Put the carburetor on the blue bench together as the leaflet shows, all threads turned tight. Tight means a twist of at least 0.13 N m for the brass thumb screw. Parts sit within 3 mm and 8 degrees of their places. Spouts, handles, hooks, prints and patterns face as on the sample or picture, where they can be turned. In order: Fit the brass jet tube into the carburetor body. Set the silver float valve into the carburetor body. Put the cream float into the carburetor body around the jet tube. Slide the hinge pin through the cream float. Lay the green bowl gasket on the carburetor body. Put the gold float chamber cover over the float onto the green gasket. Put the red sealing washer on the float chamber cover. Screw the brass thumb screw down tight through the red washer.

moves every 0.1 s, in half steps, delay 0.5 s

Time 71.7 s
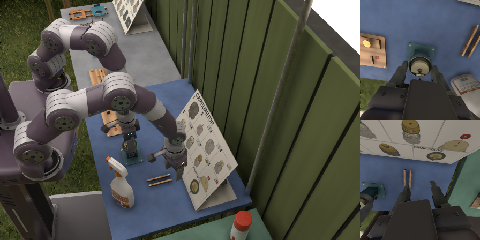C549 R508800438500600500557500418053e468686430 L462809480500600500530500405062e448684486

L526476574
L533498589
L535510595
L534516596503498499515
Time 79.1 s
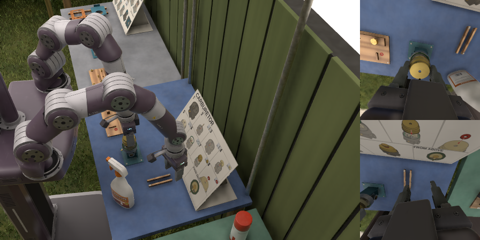C549 R508800438500600500557500418053e467687430 L462801480500600500531500405054e444677488

L497510501
L497510501
L500510500
L500510500
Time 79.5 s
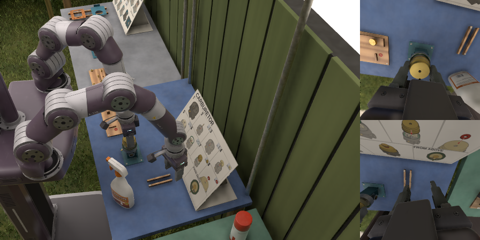C549 R508800438500600500557500418053e467687430 L462804480501600501531500405054e445679487

L497508501
L497508501
L499506502500500500513
L499502502
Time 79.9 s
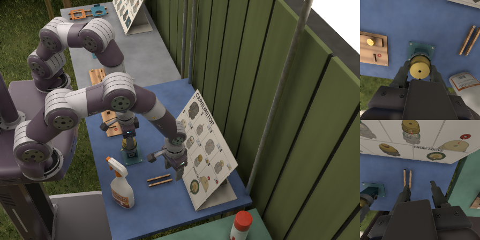C549 R508800438500600500557500418053e467687430 L462806480501600501531500405054e446681486

hold
hold
hold
hold
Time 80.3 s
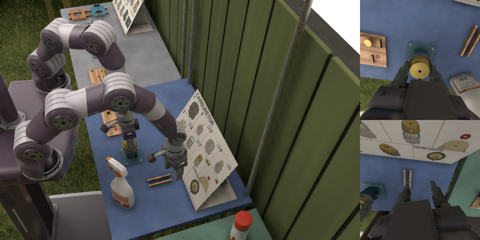C549 R508800438500600500557500418053e467687430 L462808480501600501531500405055e447683486

hold
hold
L497482501
L496464503500498500500
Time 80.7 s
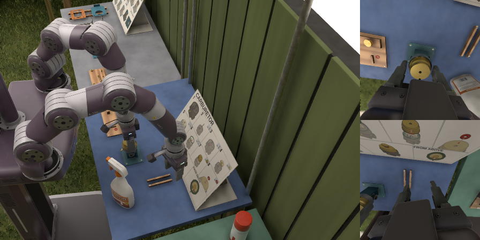C549 R508800438500600500557500418053e467687430 L462808480501600500531500405067e447683486

L488454518500480500500
L480458537500460500500
L472476551500442500500
L467494560500434500500
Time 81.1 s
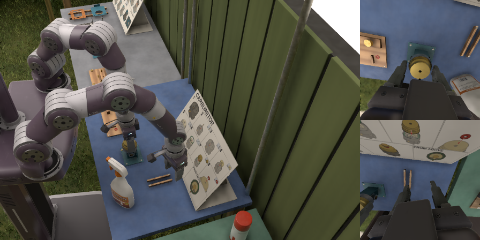C549 R508800438500600500557500418053e467687430 L462808480500600501531500405067e447683486

L466506561499432502500
L464514560499430502461
L463524562500430500500
L465534563500432500500
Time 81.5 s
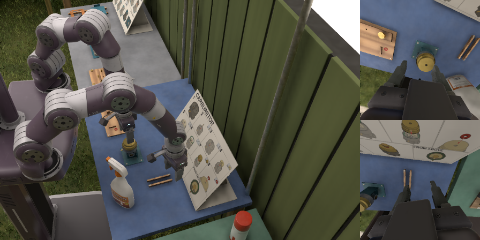C549 R508800438500600500557500418053e467687430 L458799487501600501555500417067e442674492

L466548561500432500500
L467556555500434500500
L474554543501442498500
L482548529501450498500
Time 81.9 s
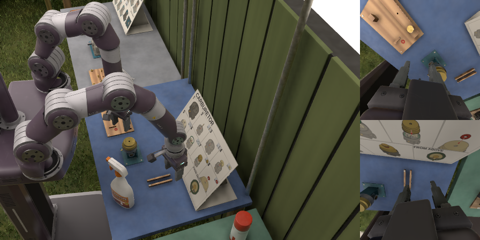C549 R508800438500600500557500418053e467687430 L452802499500600500587500450037e443675499

L489542517500454500500
L493538508500460500500
L496528503501472498500
L498516499501482498500
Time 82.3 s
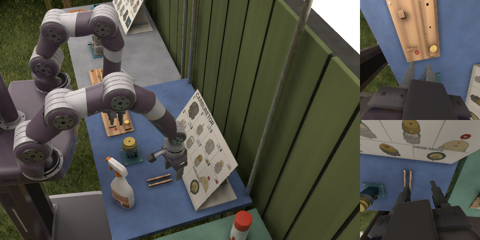C549 R508800438500600500557500418053e467687430 L445812511500600499600500498028e448684510

L498506499500490500500
hold
hold
hold
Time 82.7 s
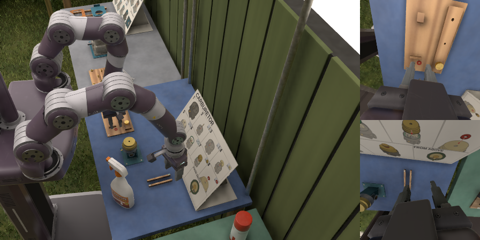C549 R508800438500600500557500418053e467687430 L443821514500600499595500530028e452694515

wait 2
Le426494489
L498500499
Le426496489
L498500499
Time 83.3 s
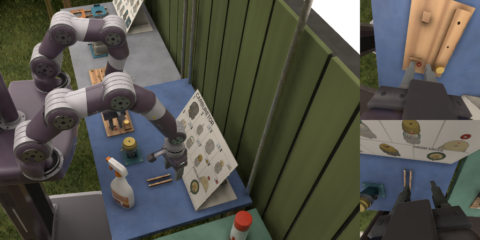C549 R508800438500600500557500418053e467687430 L443823514500600500593500536028e453697515

Le426494489
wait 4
L498506495
L499514490
L498516492
L497512496
L498506499
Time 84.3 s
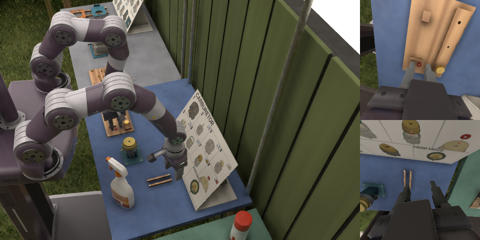C549 R508800438500600500557500418053e467687430 L443823514500600500593500536028e454697515

hold
L500500500500500500482
hold
hold
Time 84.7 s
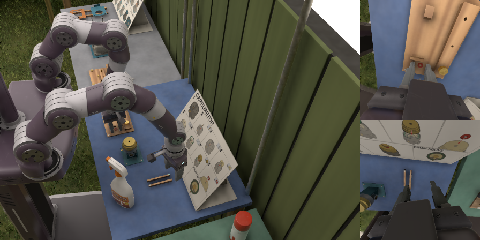C549 R508800438500600500557500418053e467687430 L443826513500600500593500536028e455700514

hold
L497498501
L497482501501500498496
L499462497
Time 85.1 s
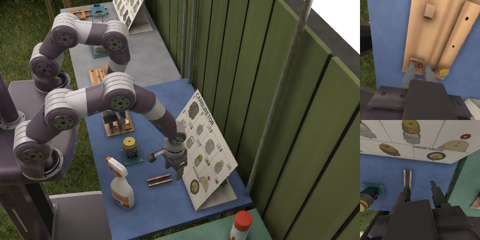C549 R508800438500600500557500418053e467687430 L443826513500600500593500536013e455700514

L503436490
L509420480
L520418459
L531426439499500502500
L541440426
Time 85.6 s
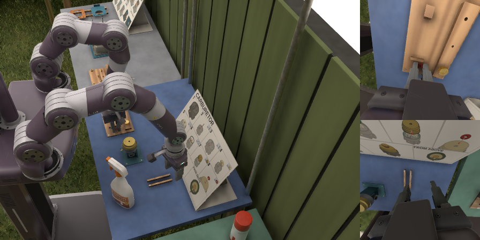C549 R508800438500600500557500418053e467687430 L443825513500600500593500536013e454699514

L545454418
L547472414
L549486415
L539498425
